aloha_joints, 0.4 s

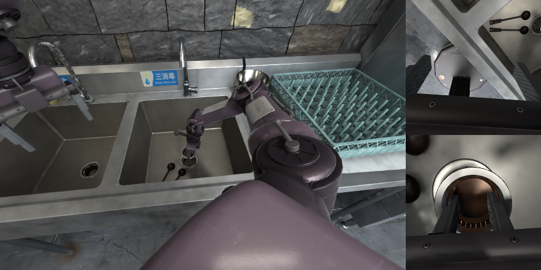R joints 68 57 -113 66 -35 8 -108, 503 -435 55, 19 11 -98, 53 -85 1, 36. L joints 138 -12 -124 62 -77 61 156, 509 -61 551, 0 0 -100, 0 -100 0, 110. Torso joints 638. Camera 105 -65 811, 42 -52 -75, -78 -63 0
[2.407, -0.217, -2.162, 1.076, -1.350, 1.067, 2.726, 1.00, 1.186, 0.993, -1.976, 1.148, -0.605, 0.141, -1.877, 0.33, 0.638]

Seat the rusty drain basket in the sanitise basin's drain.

[2.407, -0.217, -2.162, 1.076, -1.350, 1.067, 2.726, 1.00, 1.150, 0.969, -1.974, 1.131, -0.576, 0.132, -1.866, 0.45, 0.638]
